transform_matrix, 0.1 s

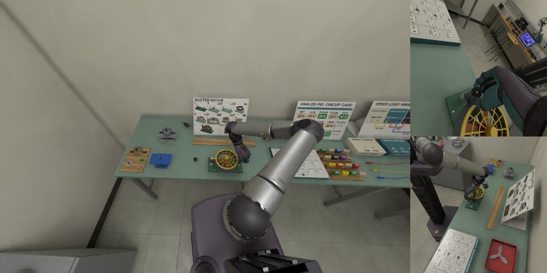R 405 -171 115, 0 -1 -100, -88 -48 0, 20, tips 15 28 124, 24 63 125, 5 64 125, -10 43 56, -22 42 51. Base. Head -10 52. Camera 18 140 901, 61 -11 -79, -17 -99 0
matrix: 0.483 -0.875 0.004 0.405 -0.875 -0.483 -0.007 -0.171 0.008 0.000 -1.000 0.115; gripper: 0.020; thumb: 0.015 0.028 0.124; index: 0.024 0.063 0.125; middle: 0.005 0.064 0.125; ring: -0.010 0.043 0.056; little: -0.022 0.042 0.051
base: 0.000 0.000 0.000
head: -0.173 0.907

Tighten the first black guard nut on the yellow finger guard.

matrix: -0.201 -0.980 0.002 0.405 -0.980 0.201 0.000 -0.170 0.000 -0.002 -1.000 0.115; gripper: 0.006; thumb: 0.019 0.054 0.115; index: 0.022 0.053 0.122; middle: 0.006 0.053 0.121; ring: -0.010 0.044 0.055; little: -0.021 0.041 0.051
head: -0.171 0.905
